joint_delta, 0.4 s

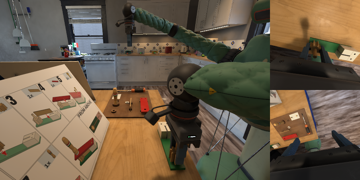R joints 125 42 -106 90 -65 98 -135, 803 -254 335, 0 0 -100, 0 -100 0, 110. L joints 120 71 -122 124 96 -82 56, 613 392 39, 1 0 -100, 10 -99 0, 35. Torso joints 476. Camera 714 663 327, 6 -94 -34, -100 -6 -1

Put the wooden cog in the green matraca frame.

L506500507499508490499465
